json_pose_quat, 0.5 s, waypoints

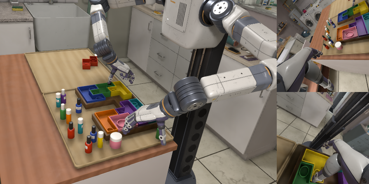R 309 -136 77, -1 -4 -100, -99 17 1, 96, tips 15 -12 123, 24 104 125, 6 106 125, -10 41 63, -22 39 56. L 479 420 198, 0 0 -100, -57 82 0, 96, tips 15 12 123, 21 -106 124, 4 -106 125, -13 -107 122, -28 -104 102. Base. Camera 854 953 715, -45 -74 -49, -88 46 12
{"right": {"position": [0.309, -0.136, 0.077], "rotation": [0.019, 0.644, -0.765, 0.013], "gripper": 0.096, "thumb": [0.015, -0.012, 0.123], "index": [0.024, 0.104, 0.125], "middle": [0.006, 0.106, 0.125], "ring": [-0.010, 0.041, 0.063], "little": [-0.022, 0.039, 0.056]}, "left": {"position": [0.479, 0.420, 0.198], "rotation": [0.000, -0.299, 0.954, -0.001], "gripper": 0.096, "thumb": [0.015, 0.012, 0.123], "index": [0.021, -0.106, 0.124], "middle": [0.004, -0.106, 0.125], "ring": [-0.013, -0.107, 0.122], "little": [-0.028, -0.104, 0.102]}, "base": [0.000, 0.000, 0.000]}

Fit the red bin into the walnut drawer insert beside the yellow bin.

{"right": {"position": [0.330, -0.261, 0.078], "rotation": [0.012, 0.395, -0.918, 0.009], "index": [0.024, 0.105, 0.125], "ring": [-0.010, 0.040, 0.066], "little": [-0.021, 0.039, 0.060]}}
